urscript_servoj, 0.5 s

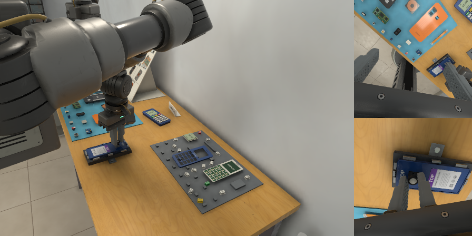R joints 100 -7 -119 117 -54 -5 108, 344 13 898, -2 7 -100, -98 -21 1, 17. L joints 142 40 -117 134 -70 35 -157, 381 264 1173, 0 0 -100, 39 -92 0, 110. Torso joints 773. Base. Camera 48 -606 1384, 58 64 -51, 76 -65 5
servoj([1.7406, -0.1302, -2.0821, 2.0423, -0.9450, -0.0950, 1.8865]) # right
rq_move(215) # right
servoj([2.4865, 0.6988, -2.0339, 2.3333, -1.2177, 0.6042, -2.7368]) # left
rq_move(0) # left
set_torso([0.773])
set_base([0.000, 0.000, 0.0000])

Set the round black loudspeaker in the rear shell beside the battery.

servoj([1.7250, -0.1382, -2.1098, 2.0315, -0.9205, -0.1216, 1.8628]) # right
rq_move(222) # right
servoj([2.4854, 0.6983, -2.0343, 2.3334, -1.2174, 0.6027, -2.7366]) # left
set_base([0.000, 0.000, 0.0001])
